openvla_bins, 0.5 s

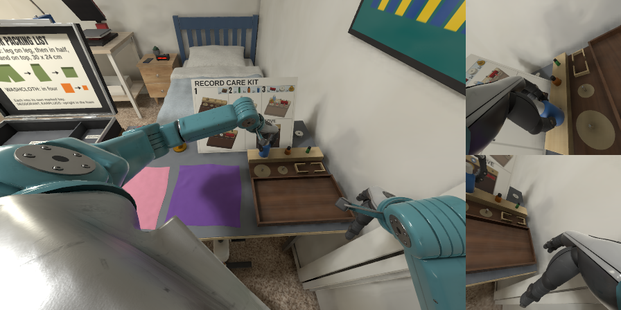R 308 150 419, 0 66 75, 64 -58 50, 96, tips 15 -12 123, 21 106 124, 4 106 125. L 129 -34 665, 1 64 77, -79 47 -39, 33, tips 16 -24 124, 22 -71 125, 4 -73 125. Base. Head 40 49. Camera 562, 0 -66 -75

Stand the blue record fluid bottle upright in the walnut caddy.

128 128 128 128 128 128 255 128 128 128 128 128 128 128 128 128 128 131 130 128 128 128 49 128 134 130 128 123 129 128 126 129 128 128 128 128 128
